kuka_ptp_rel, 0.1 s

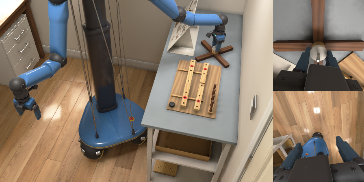R joints 45 12 101 0 -113 -7, 377 -513 979, 0 0 -100, -62 -79 0, 94. L joints 83 36 43 0 -80 0, 148 761 869, 0 0 -100, 99 -12 0, 44. Torso joints 793. Base. Camera 1509 -334 2229, -64 23 -73, 36 93 -1

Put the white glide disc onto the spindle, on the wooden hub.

R: PTP_REL {A1 -0.05, A2 -0.02, A3 0.07, A4 -0.02, A5 -0.03, A6 0.04}
L: PTP_REL {A1 -0.05, A2 0.18, A3 -0.52, A4 0.00, A5 0.31, A6 0.05}
L: GRIP(58.2)
